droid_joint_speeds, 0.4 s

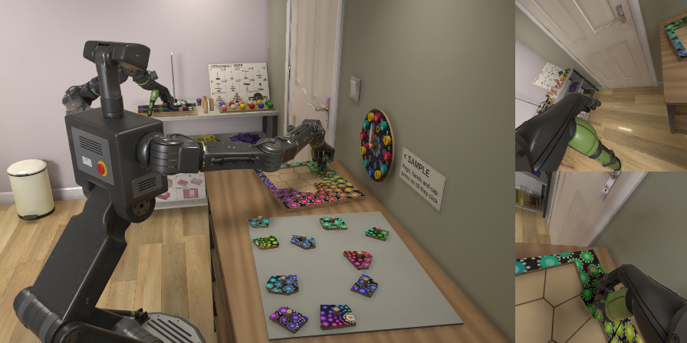R joints 80 31 -72 44 69 -56 8, 713 -311 39, -1 0 -100, 100 6 -1, 7, tips 15 36 124, 23 58 125, 6 57 125, -10 41 59, -21 41 54. L joints 88 67 -52 125 79 -99 53, 413 270 234, 0 0 -100, -100 0 0, 96, tips 15 12 123, 21 -106 124, 4 -106 125, -13 -107 122, -28 -104 102. Torso joints 366. Base. Camera -719 -1185 748, 70 59 -40, 64 -77 0

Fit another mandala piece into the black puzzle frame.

[0.01, -0.07, 0.02, -0.16, 0.03, 0.03, -0.10, 1.00, 0.000, 0.000, 0.000, 0.000, 0.000, 0.000, 0.000, 0.000, 0.000, 0.000, 0.000, 0.000, 0.000, 0.000, 0.000, 0.00, 0.00, 0.00, 0.00, 0.00, 0.00, 0.00, 0.00, 0.000, 0.000, 0.000, 0.000, 0.000, 0.000, 0.000, 0.000, 0.000, 0.000, 0.000, 0.000, 0.000, 0.000, 0.000, 0.000, 0.000, 0.000, 0.000]
